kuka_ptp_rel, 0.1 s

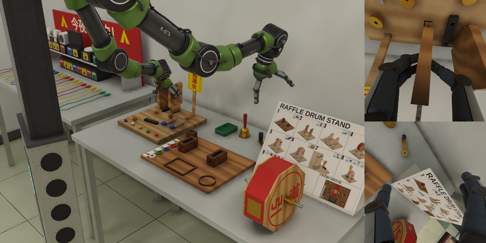R joints -11 44 54 16 -107 25, 745 -61 321, 46 8 -88, 87 -26 43, 126, tips 0 -75 146, 12 74 147, -12 74 147. L joints 29 19 56 -50 -44 -61, 600 558 126, 55 16 -82, -29 96 0, 11, tips 0 13 144, 12 -15 146, -12 -15 146. Torso joints 842. Base. Camera -217 -1250 905, 39 82 -43, 90 -44 -3

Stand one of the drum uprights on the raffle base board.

L: PTP_REL {A1 -0.51, A2 -1.69, A3 4.31, A4 0.97, A5 -2.28, A6 -1.39}
L: GRIP(0.0)
